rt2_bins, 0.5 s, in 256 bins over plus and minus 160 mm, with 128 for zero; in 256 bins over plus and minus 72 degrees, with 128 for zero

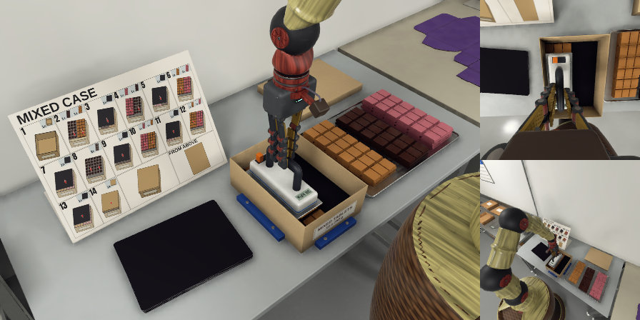R 463 80 172, 0 0 -100, 0 -100 0, 18. Base. Camera -6 545 778, 58 -43 -69, -60 -80 -1

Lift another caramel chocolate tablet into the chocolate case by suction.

0 132 129 126 128 128 128 193 128 128 128
